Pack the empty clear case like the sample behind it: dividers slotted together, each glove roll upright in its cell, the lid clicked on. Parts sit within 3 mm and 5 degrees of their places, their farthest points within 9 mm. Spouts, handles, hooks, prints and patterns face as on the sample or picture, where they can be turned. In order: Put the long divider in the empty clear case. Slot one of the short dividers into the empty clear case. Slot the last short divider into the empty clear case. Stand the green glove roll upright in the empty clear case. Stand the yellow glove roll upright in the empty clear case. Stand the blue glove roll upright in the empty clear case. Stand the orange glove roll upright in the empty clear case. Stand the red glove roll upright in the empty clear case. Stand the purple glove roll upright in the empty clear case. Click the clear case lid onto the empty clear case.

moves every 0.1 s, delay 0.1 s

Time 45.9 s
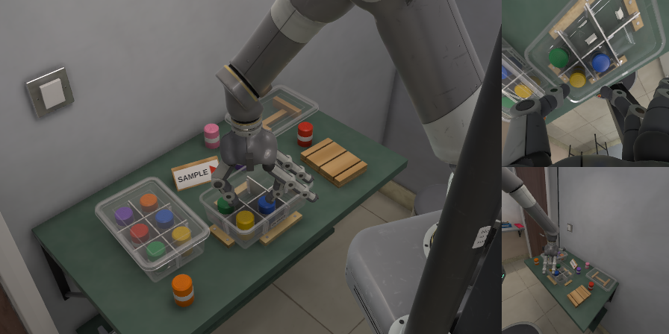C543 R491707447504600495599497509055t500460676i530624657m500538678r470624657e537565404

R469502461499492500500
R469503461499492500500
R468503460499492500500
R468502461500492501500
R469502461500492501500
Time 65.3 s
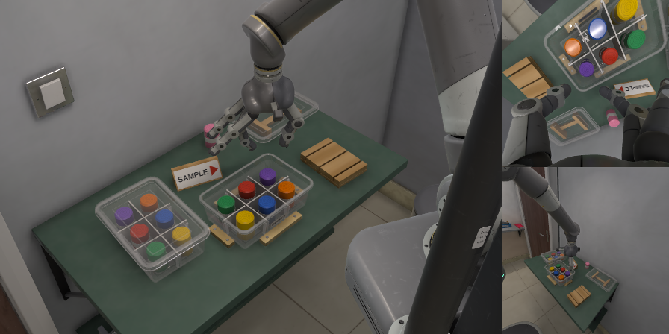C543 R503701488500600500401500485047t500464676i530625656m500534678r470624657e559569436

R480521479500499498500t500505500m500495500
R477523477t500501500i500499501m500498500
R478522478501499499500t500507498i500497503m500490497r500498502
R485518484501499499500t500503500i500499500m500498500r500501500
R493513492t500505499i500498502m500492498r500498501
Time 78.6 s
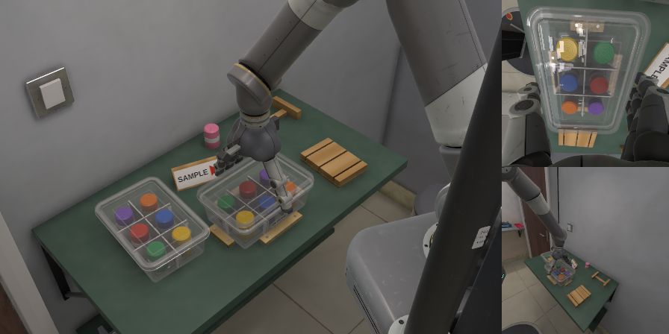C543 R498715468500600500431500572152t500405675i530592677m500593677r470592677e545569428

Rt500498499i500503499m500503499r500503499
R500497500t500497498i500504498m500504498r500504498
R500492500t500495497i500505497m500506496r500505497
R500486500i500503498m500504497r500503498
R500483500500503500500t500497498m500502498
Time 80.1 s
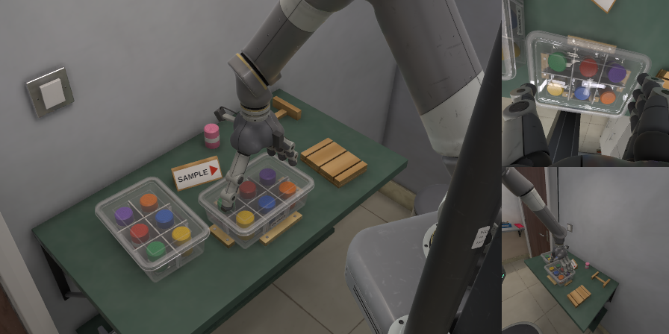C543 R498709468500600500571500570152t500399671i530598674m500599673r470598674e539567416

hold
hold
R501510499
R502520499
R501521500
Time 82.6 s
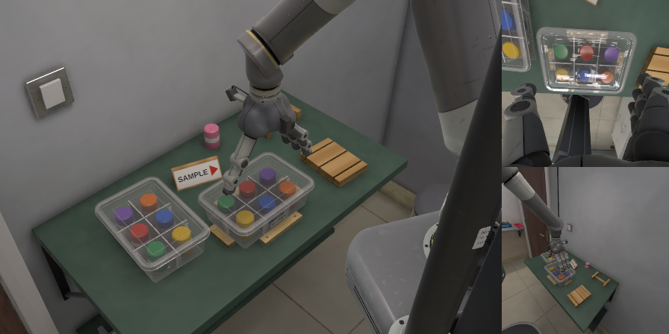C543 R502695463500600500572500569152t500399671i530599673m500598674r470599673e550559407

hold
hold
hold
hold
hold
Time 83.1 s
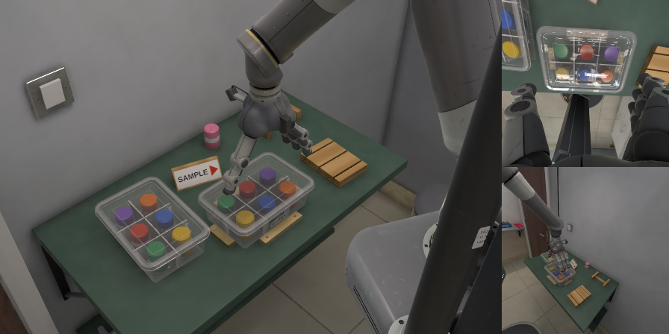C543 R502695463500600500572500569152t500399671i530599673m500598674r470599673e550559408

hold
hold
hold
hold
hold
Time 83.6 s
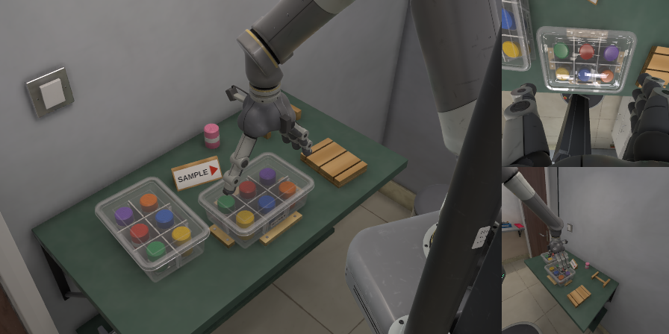C543 R502695463500600500572500569152t500399671i530599673m500598674r470599673e550559408

done
